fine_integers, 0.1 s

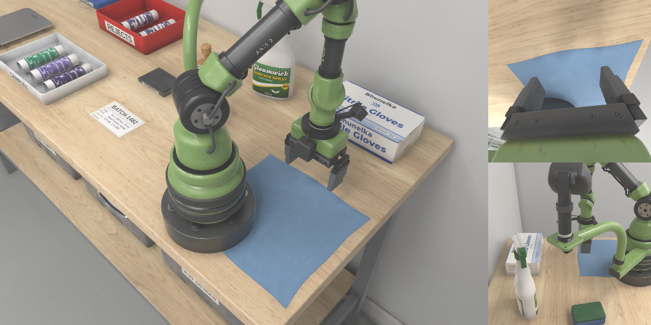R 206 62 966, 0 0 -100, 70 -72 0, 94. Camera 52 -552 1590, 2 71 -70, 100 -3 0
20589,6195,96590,-29098,-11825,44,9400

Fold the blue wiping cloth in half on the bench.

20561,6287,96602,-29118,-11821,51,9400
